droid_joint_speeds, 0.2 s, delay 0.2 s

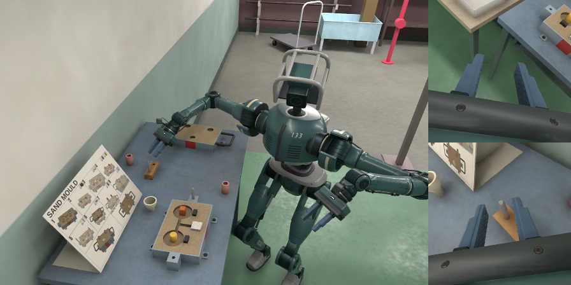R joints 111 108 -109 118 -114 39 23, 453 -500 128, 84 -4 -54, -5 -100 -1, 34. L joints 138 90 -117 126 -93 54 18, 464 314 236, 76 -32 -57, -39 -92 0, 42. Torso joints 332. Base. Camera 1255 572 1067, -63 -54 -56, -65 76 1

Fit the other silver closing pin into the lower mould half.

[-0.08, -0.26, -0.28, -0.20, -0.39, -0.31, 0.41, 0.69, 0.00, 0.00, 0.00, 0.00, 0.00, 0.00, 0.00, 0.62, 0.000, 0.000, 0.000, 0.00]
